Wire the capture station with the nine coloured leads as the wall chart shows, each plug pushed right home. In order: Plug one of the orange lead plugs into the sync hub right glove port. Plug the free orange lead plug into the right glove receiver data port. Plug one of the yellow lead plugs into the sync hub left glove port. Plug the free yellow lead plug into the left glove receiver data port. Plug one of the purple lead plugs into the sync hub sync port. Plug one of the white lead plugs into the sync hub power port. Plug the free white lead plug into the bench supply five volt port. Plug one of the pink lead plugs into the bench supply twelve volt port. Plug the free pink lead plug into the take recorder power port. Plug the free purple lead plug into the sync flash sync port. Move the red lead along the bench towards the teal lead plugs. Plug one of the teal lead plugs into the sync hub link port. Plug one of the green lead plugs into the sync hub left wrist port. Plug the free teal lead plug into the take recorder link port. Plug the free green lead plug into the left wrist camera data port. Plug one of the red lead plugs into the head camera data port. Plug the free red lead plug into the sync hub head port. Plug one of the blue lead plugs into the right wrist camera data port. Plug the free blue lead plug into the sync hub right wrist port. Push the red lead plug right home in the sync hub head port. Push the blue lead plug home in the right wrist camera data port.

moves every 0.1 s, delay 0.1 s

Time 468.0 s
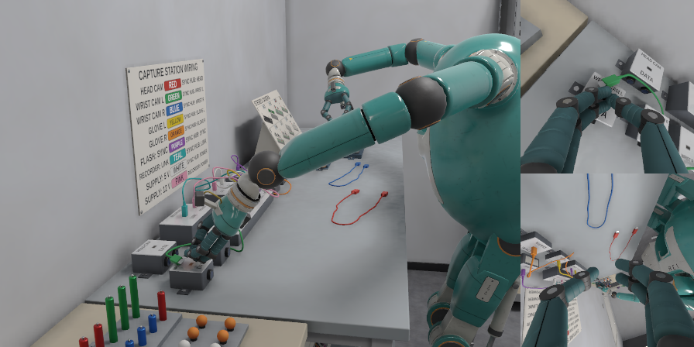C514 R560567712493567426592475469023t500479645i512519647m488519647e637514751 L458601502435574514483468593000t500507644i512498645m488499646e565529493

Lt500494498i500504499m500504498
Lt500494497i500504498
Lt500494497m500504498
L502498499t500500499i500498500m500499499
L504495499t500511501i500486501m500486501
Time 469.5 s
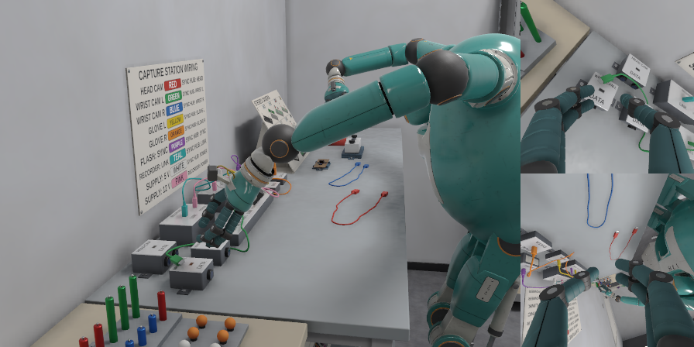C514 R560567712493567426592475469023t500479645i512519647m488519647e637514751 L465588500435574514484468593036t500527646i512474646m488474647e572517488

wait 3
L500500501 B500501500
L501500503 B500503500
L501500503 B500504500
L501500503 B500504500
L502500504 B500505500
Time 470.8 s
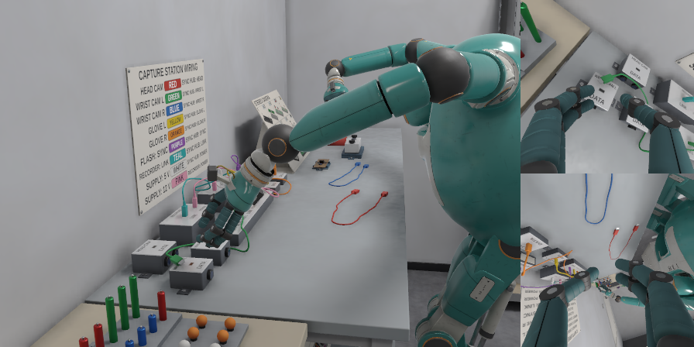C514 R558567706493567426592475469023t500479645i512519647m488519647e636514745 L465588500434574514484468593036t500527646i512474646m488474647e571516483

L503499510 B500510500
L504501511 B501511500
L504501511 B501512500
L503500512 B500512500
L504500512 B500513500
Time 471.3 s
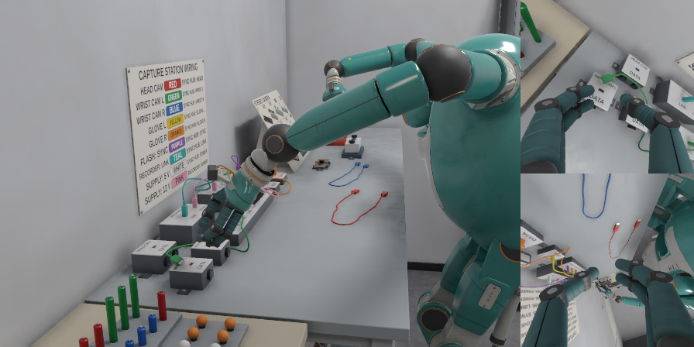C514 R557567701493567426592475469023t500479645i512519647m488519647e634514740 L465588500435574514484467593036t500527646i512474646m488474647e569515477

L505500513 B500514500
L505500513 B500514500
L505501514 B500514501
L505499515 B500515501
L505499515499500500500 B500516500
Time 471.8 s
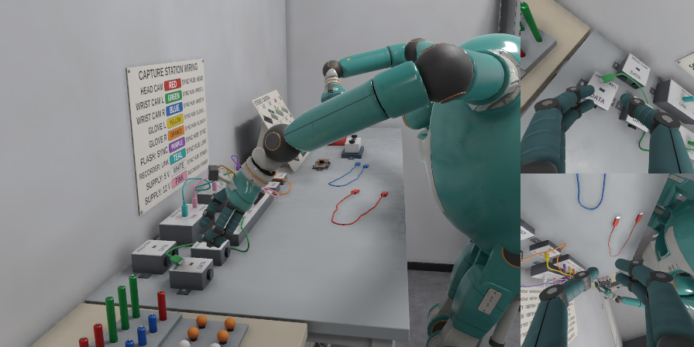C514 R555567693493567426592475469023t500479645i512519647m488519647e632514732 L466588500434574514483468593036t500527646i512474646m488474647e567514469

L505500515 B500516500
L504500515 B501516500
L505500516 B501516500
L505500517 B500517500
L506500516 B500517500
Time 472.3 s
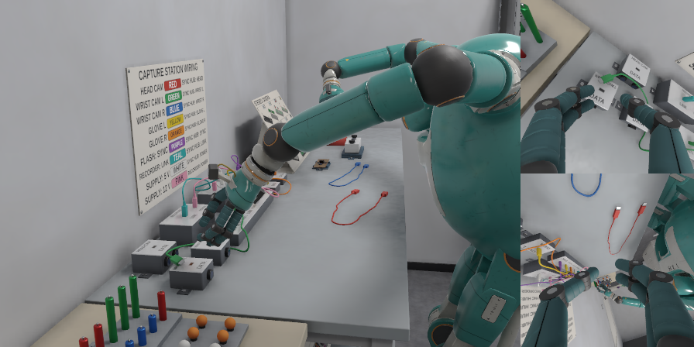C514 R552567684493567426592475469023t500479645i512519647m488519647e629514723 L465588500435575513483468593036t500527646i512474646m488474647e564515461

L506500515 B500517500
L505500515 B500517500
L505500517e496499503 B500517500
L505500516 B501517500
L505500516 B501516500
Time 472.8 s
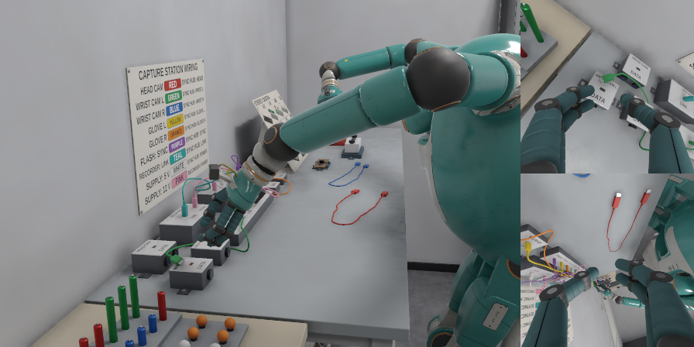C514 R550567675493567426592475469023t500479645i512519647m488519647e627514714 L465588500435574514483468593036t500527646i512474646m488474647e559515453

L505500516 B500516500
L505500516 B500516500
L506499515 B500516500
L505500515 B500516500
L505500515 B500516501
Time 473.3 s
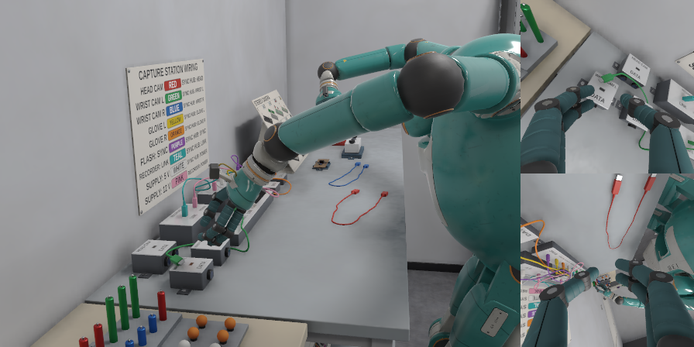C514 R547567666493567426592475469023t500479645i512519647m488519647e625514705 L466588500435574514483468593036t500527646i512474646m488474647e555517446

L504500514 B500515501
L504499514 B500515500
L505499514 B500514500
L504500513 B501513500
L504501512 B501513500
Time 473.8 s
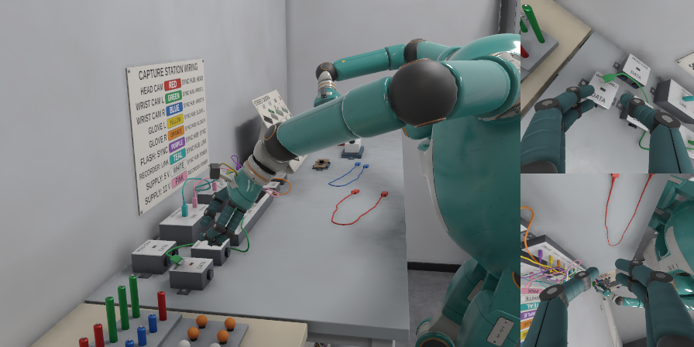C514 R545567658493567426592475469023t500479645i512519647m488519647e622514698 L466588500435574513483468593036t500527646i512474646m488474647e550519440

L504500512 B500513500
L504499510 B500512500
L504499510 B500511500
L503500511 B500510500
L502500510 B500509500
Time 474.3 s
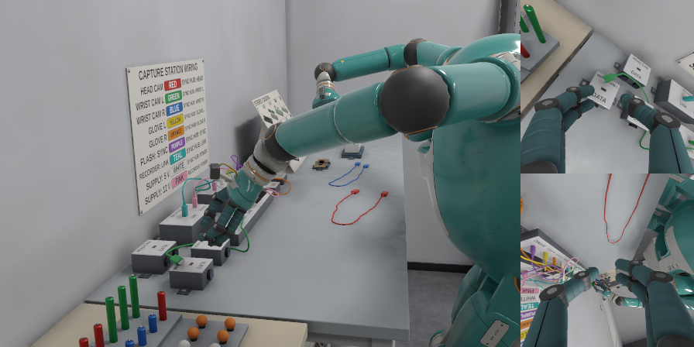C514 R543567652493567426592475469023t500479645i512519647m488519647e621514691 L466588500435575514483468593036t500527646i512474646m488474647e546521436

L502500508 B500508500
L503500507 B500507500
L503500506e497499504 B500507500
L502500505e498498503 B500506500
L501500505 B500505500
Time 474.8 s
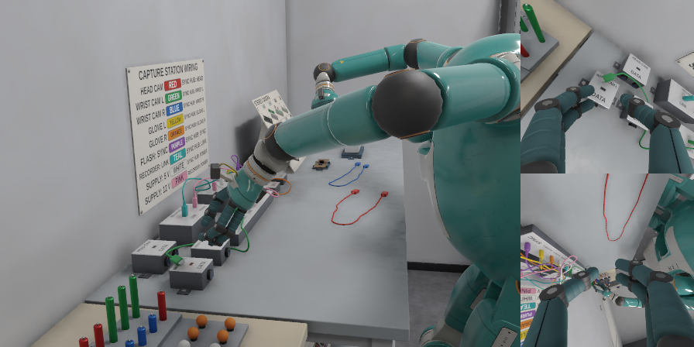C514 R542567648493567426592475469023t500479645i512519647m488519647e620514687 L466588500435574514483468593036t500527646i512474646m488474647e544521434

L501502504500500500500 B500504500
L501500503 B500503500
L501499502 B500502500
hold
hold
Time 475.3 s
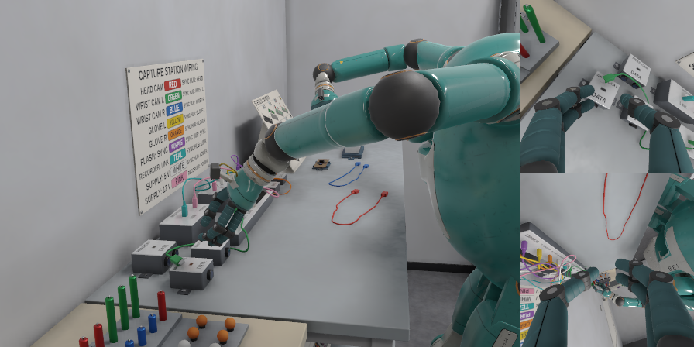C514 R542567647493567426592475469023t500479645i512519647m488519647e619514686 L466588500435574514483468593036t500527646i512474646m488474647e543522433

hold
L498500501498504499500t500498499m500501500
L495500501495508497500t500495498i500503499m500503499
L491500502491514495500t500498500i500502500m500503500
L489501503487518493500t500497500i500502500m500502500
L488500503486520492500t500494499i500505499m500505499
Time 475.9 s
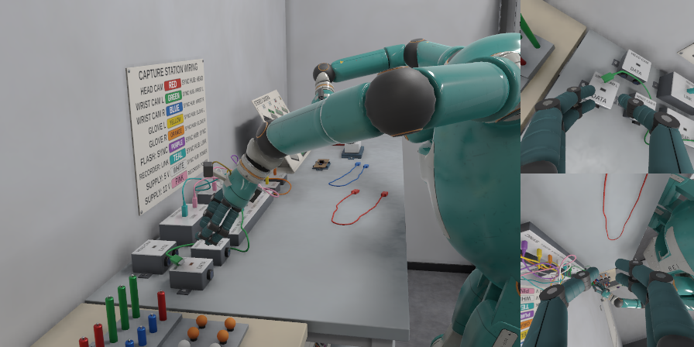C514 R542567647493567426592475469023t500479645i512519647m488519647e619514686 L463588500442580516497478598031t500524645i512476646m488476646e540519436

L487500503487521492500t500499500i500501500m500501500
L487500503487521493500t500502501m500499501
L488500504486522493500t500504501i500498501m500498501
L488500504486522492500
L487500504486521492500
